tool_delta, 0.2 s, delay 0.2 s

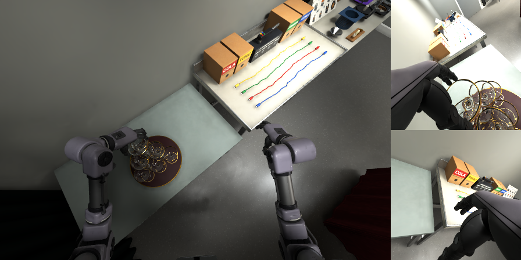R 305 672 221, 0 100 0, -5 0 100, 96, tips 15 -8 124, 26 102 125, 5 103 125, -11 40 66, -27 38 60. L -259 651 183, 0 100 0, -65 0 -76, 88, tips 15 4 124, 25 -100 125, 5 -100 125, -12 -43 56, -28 -40 50. Base. Head -3 69. Camera 1011, 0 93 36, 100 0 0

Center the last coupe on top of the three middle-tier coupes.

R500500500500500500501t500500500i500500501m500500500r500500500l500499499 L476515468500500500508t500510499i501495500m500494500r500503509l500503508 B500500500 E500500
